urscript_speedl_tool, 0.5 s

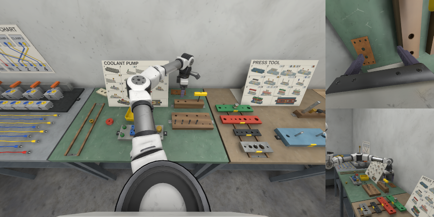R 138 508 616, 0 100 -1, -7 -1 -100, 95. Base. Head 0 49. Camera 576, 0 75 66, 100 0 0

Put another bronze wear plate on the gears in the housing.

speedl(in_tool([0.028, -0.081, 0.055, 0.01, 0.00, 0.03]), a=5)
rq_move(35)
set_base([0.000, 0.000, 0.000])
set_head([0.00, 0.00])
